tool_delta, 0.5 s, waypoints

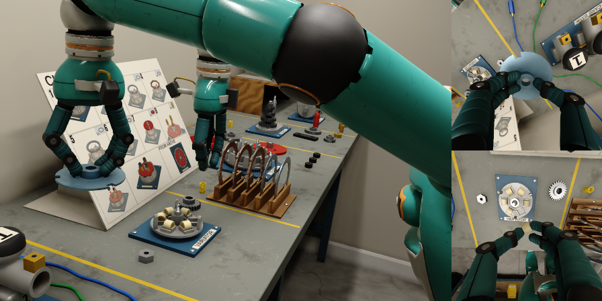R -10 261 763, 1 100 1, 28 -1 96, 8, tips 0 -13 146, 12 14 147, -12 10 147. L -166 224 584, 1 100 0, -86 1 -52, 19, tips 0 19 144, 12 -17 145, -12 -17 145. Base. Camera 406, 3 30 95, 100 -10 0

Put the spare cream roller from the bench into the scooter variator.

R503482575500500509497t500502500i500498499m500500500 L500500499500500500485t500470484i500527487m500526487 B500500500
